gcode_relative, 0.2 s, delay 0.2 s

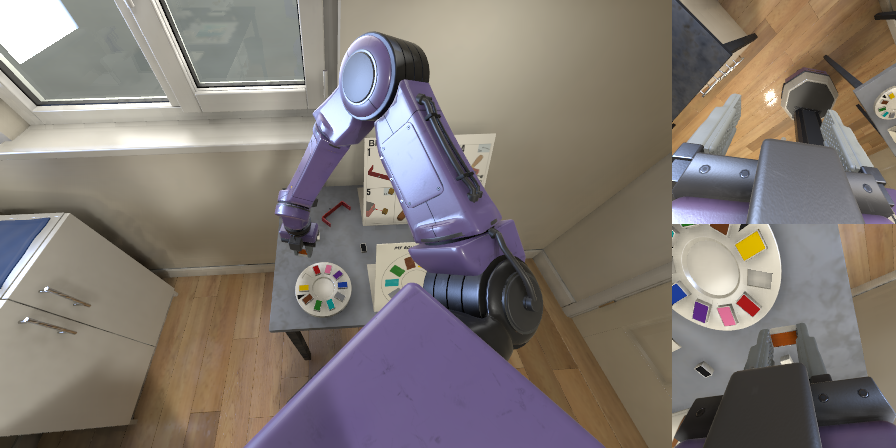R 449 -227 82, 0 0 -100, 80 60 0, 29. L 468 310 437, 0 0 -100, 0 -100 0, 94. Base. Head -42 54. Camera 105 -49 736, 44 -39 -81, -67 -74 0

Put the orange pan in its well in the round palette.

T1 G91 G1 X-14.2 Y8.9 Z-12.6 A0.1 B0.1 C-5.9 S25.2
